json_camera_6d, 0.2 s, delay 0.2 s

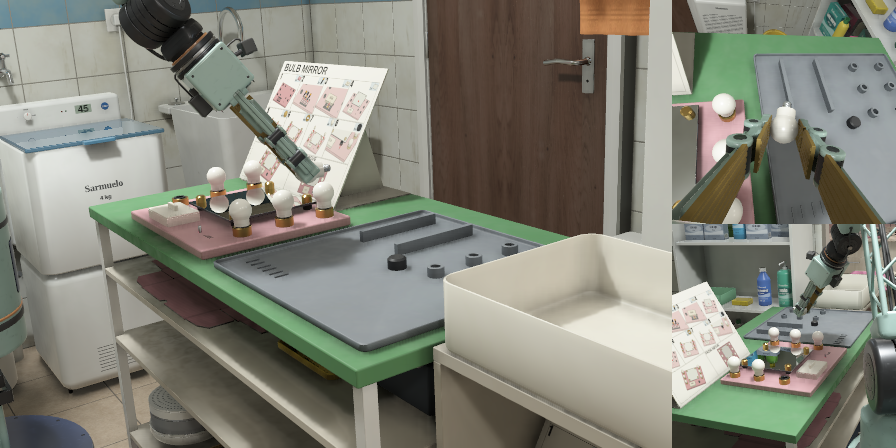R -60 -98 1411, 67 69 28, 25 15 -96, 37. Base. Camera 430, -7 -96 -27
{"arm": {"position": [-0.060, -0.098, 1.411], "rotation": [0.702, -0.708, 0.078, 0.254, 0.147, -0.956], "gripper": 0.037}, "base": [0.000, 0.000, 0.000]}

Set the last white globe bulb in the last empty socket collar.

{"arm": {"position": [-0.093, -0.106, 1.443], "rotation": [0.426, -0.738, 0.524, 0.639, -0.165, -0.752], "gripper": 0.027}, "base": [0.000, 0.000, 0.000]}
